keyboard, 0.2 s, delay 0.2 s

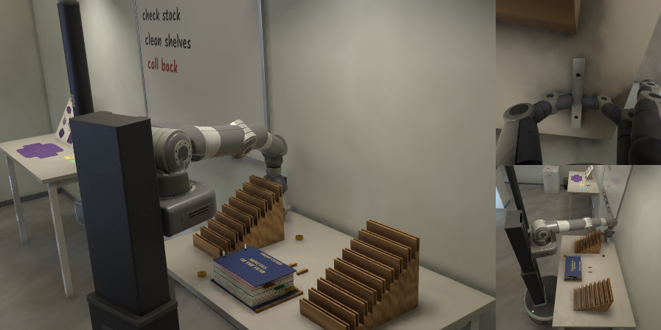R 48 856 2152, -6 100 -4, -65 -1 76, 11, tips 0 -20 158, 30 112 167, 0 14 160, -30 109 169. Base. Camera 861, -2 28 96, 100 6 0

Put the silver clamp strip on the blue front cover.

> r12 x11 thumb 0 1 0 middle 0 -2 -1 ring 0 -1 0
